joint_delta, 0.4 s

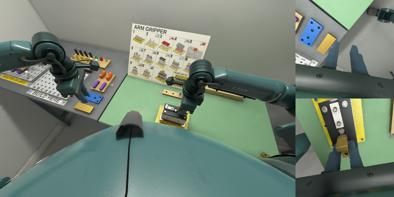R joints 53 52 -68 129 -113 98 6, 333 -187 119, 0 -1 -100, 91 -42 0, 18. L joints 91 54 -97 118 -92 85 -26, 399 210 182, 0 0 -100, -100 -1 0, 24. Torso joints 492. Base. Head -6 55. Camera 101 -8 559, 57 -6 -82, -11 -99 0

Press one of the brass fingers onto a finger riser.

R500499500499500500499515 L500500500500500500500500 B500500500 E500500
